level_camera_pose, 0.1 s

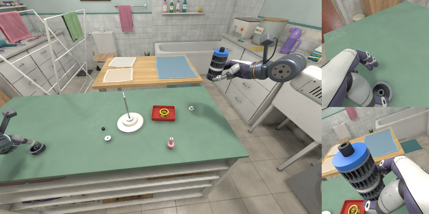R 236 261 491, -79 57 20, 24 0 97, 49, tips 16 13 124, 24 77 125, 6 77 125, -10 43 56, -22 42 51. L -603 489 300, 3 90 44, 100 0 -8, 68, tips 15 -5 124, 24 -89 125, 6 -89 125, -10 -40 66, -21 -39 60. Base. Camera 1387, 0 68 74, 100 0 0
R559565373421557520524500597049t500500500i500500500m500500500r500500500l500500500 L349622325503590544600500492068t500500500i500500500m500500500r500500500l500500500 B500500500

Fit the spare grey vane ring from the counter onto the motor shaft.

R559565373421557520525500597034t502523496i499488498m500489498l501499501 L351623322503590544600500492068l500499499
